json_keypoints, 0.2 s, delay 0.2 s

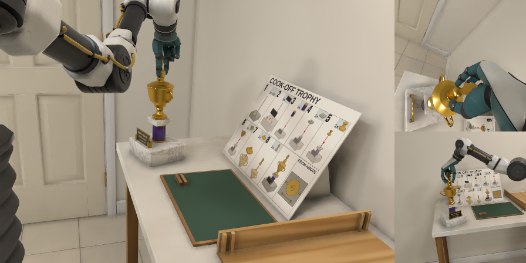R 675 -328 277, 0 0 -100, 100 1 0, 28, tips 18 26 125, 22 70 126, 1 66 126, -10 42 62, -21 40 55. Base. Camera -458 -440 498, 94 -1 -34, 1 -100 6
{"arm": {"points": [675.1, -328.1, 397.1, 651.3, -328.8, 277.1, 699.0, -328.1, 277.1], "thumb": [17.9, 25.6, 124.8], "index": [22.4, 70.3, 125.5], "middle": [1.3, 66.2, 125.8], "ring": [-10.0, 41.7, 62.2], "little": [-21.2, 40.3, 55.5]}, "base": [0.0, 0.0, 0.000]}

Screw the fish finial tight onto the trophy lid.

{"arm": {"points": [675.4, -328.6, 397.2, 660.6, -329.2, 277.2, 690.3, -328.8, 277.2], "thumb": [10.9, 40.7, 122.8], "index": [27.9, 56.4, 124.0], "middle": [11.2, 62.7, 124.3], "ring": [-10.0, 41.7, 61.9], "little": [-21.2, 40.4, 55.0]}, "base": [0.0, -0.1, 0.000]}
